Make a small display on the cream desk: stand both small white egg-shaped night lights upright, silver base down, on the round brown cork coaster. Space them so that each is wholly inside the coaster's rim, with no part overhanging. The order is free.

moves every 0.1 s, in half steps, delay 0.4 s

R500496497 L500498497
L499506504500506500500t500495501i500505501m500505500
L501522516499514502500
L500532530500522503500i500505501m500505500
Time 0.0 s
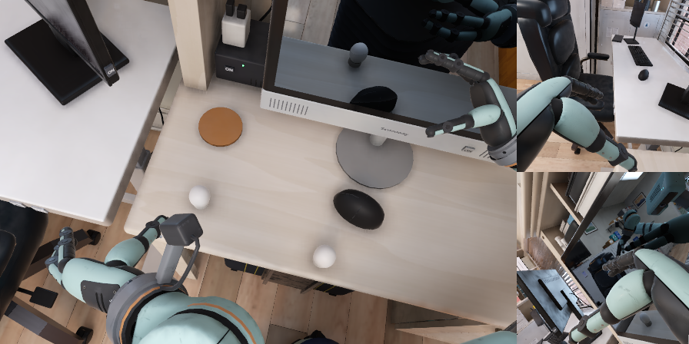C567 R561601320400495502503476597081t513490603i518589604m503590605e660652278 L467603275495568573598491516081t513510603i518411604m503411605e440578197

L499538542500530503500t500495500i500504500m500505500
L498542543498534503500t500494501i500503501m500502500
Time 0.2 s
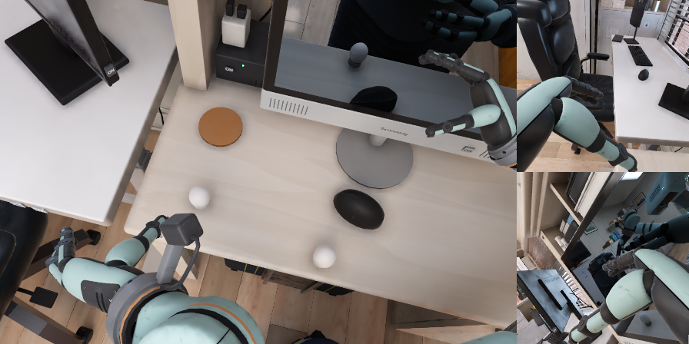C567 R561600320400495502503476597081t513490603i518589604m503590605e660652278 L467603275495568573598491515081t513510603i518411604m503411605e440578197

L497542538498534503500t500481501i500511501m500505500
L497544530499534504500t500495501i500503500m500502500
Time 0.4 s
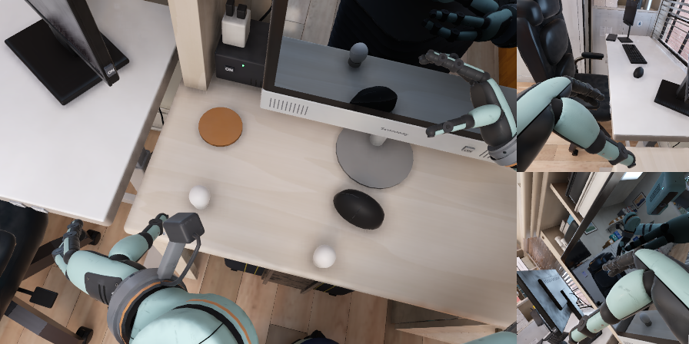C567 R561600320400495502503476597081t513490603i518589604m503590605e660652278 L467606278499569573599492509078t513506604i518416605m503415605e438580198

L498546526500536503500t500487500i500508500m500506500
L498546523500536503500t500509499i500495499m500499500
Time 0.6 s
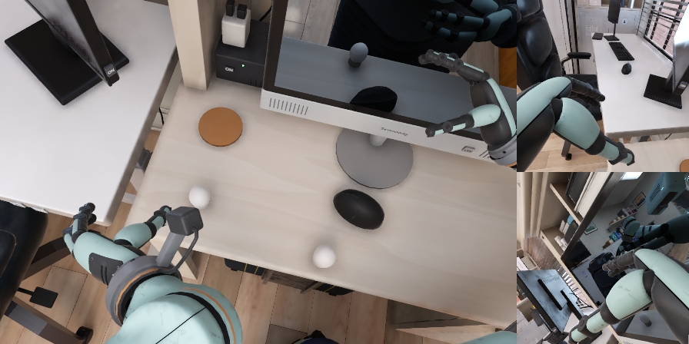C567 R561600321400495502503476597081t513490603i518589604m503590605e660652278 L468611283507569572600493497073t513503604i518418606m503417605e436584200

L499548522499536504500
L500550520499536504500
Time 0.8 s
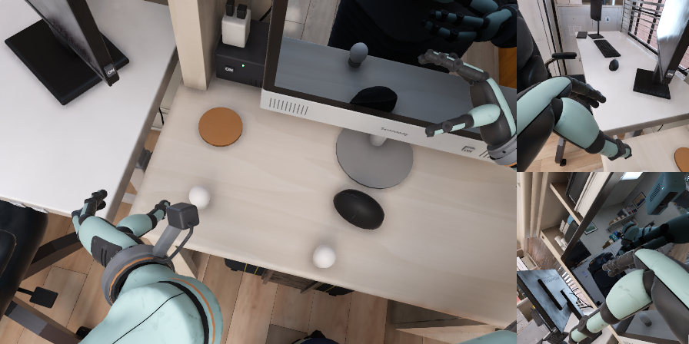C567 R561600321400495502503476597081t513490603i518589604m503590605e660652278 L467616288515570570599494485060t513494606i518424607m503419605e433589201

L501550518500536503500m500499500
L501550518500534503500
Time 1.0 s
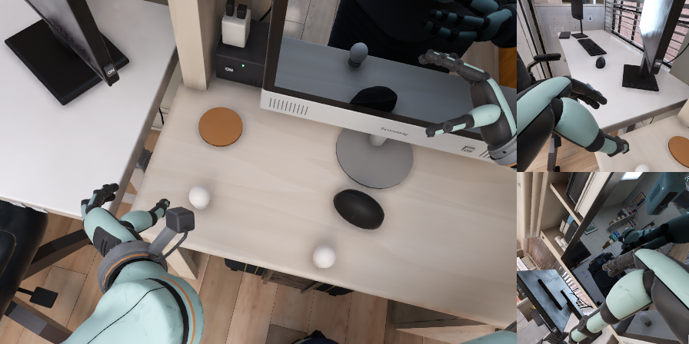C567 R561600320400495502503476597081t513490603i518589604m503590605e660652278 L468622291523571567596496472055t513491606i518426606m503422605e430594201

L503550520499534504500
L506552519498536503500
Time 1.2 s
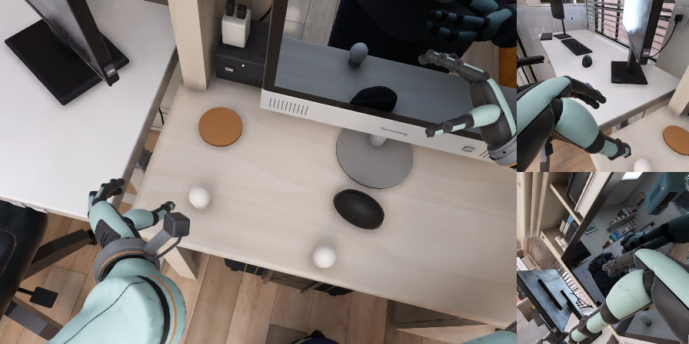C567 R561600320400495502503476597081t513490603i518589604m503590605e660652278 L468627293530572563591497459066t513499605i518421606m503420605e428598200

L507556518498536503500
L508556519500532503500
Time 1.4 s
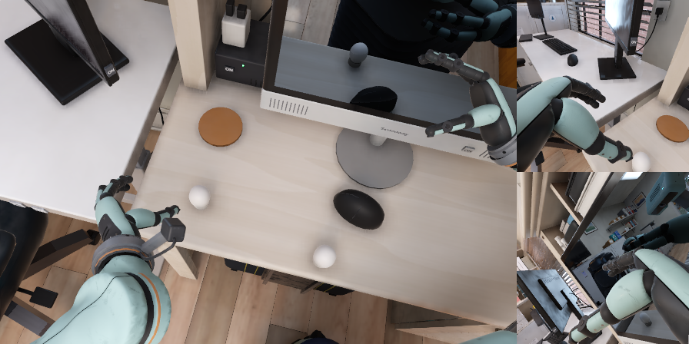C567 R561600321400495502503476597081t513490603i518589604m503590605e660652278 L468633295538572558585498447069t513501605i518420605m503419605e425603200

L511552518500530503500
L515544516499522502500
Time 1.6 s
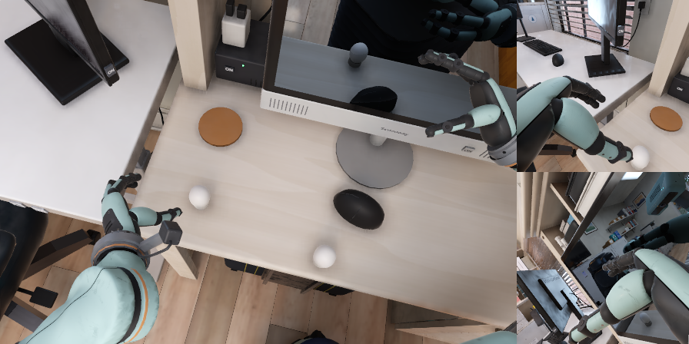C567 R561600320400495502503476597081t513490603i518589604m503590605e660652278 L469639298543573552578499437069t513502605i518420605m503419605e424607200

L515536514500512500500
L511522508502506501500
